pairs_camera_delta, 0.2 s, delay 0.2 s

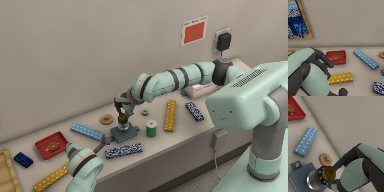R -72 64 1215, 0 73 69, -73 -47 50, 8, tips 9 25 104, 13 54 105, 6 37 53. L -173 174 1049, 27 26 93, 87 33 -35, 31, tips 13 -10 91, 13 -69 91, 5 -36 62. Camera 974, 0 -73 -68

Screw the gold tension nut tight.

R: position x=-1 y=+1 z=-1 rotation rx=+0.0 ry=+1.2 rz=+1.2 grip=-8 thumb thumb_x=+11 thumb_y=+15 thumb_z=-5 index index_x=+1 index_y=-13 index_z=-4 middle middle_x=+0 middle_y=+0 middle_z=+0 | L: position x=+0 y=+0 z=+0 rotation rx=+0.1 ry=+0.0 rz=+0.0 grip=+1 thumb thumb_x=+0 thumb_y=+0 thumb_z=+0 index index_x=+0 index_y=-1 index_z=+0 middle middle_x=+0 middle_y=+0 middle_z=+0
